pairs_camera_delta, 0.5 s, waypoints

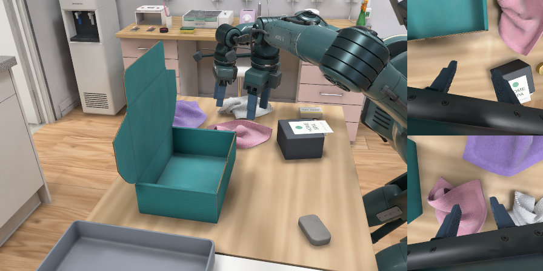R 48 -120 1205, -12 87 47, -11 -48 87, 53. L 141 -69 962, -4 83 55, 55 -44 71, 64. Base. Camera 1411, -3 -87 -50

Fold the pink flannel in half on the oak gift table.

R: position x=-16 y=+31 z=+25 rotation rx=+0.3 ry=-2.6 rz=+0.0 grip=-7 | L: position x=+30 y=-21 z=+92 rotation rx=+2.1 ry=+8.5 rz=+8.0 grip=-9 | base forward=+0 left=+0 turn_left=+0.0
